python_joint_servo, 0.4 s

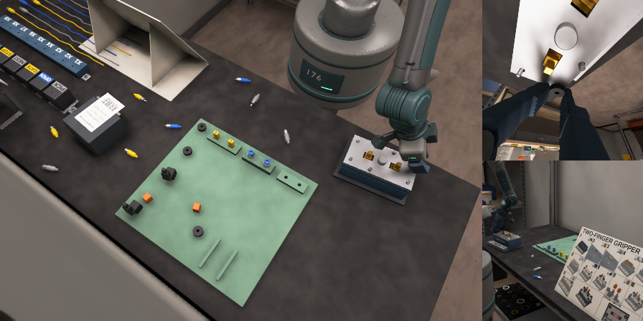R joints -30 32 117 50 43 -119, 373 347 92, -28 44 -85, -93 -34 12, 24. Torso joints 220. Base. Camera 948 195 810, -41 -27 -87, -53 85 -1
arm.servo_j([-0.523, 0.564, 2.050, 0.868, 0.756, -2.081])
arm.gripper.move(0.024)
torso.move(0.220)
base.move(0.000, 0.000, 0.000)

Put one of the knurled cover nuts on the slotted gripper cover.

arm.servo_j([-0.544, 0.504, 2.182, 1.171, 0.566, -2.010])
arm.gripper.move(0.034)
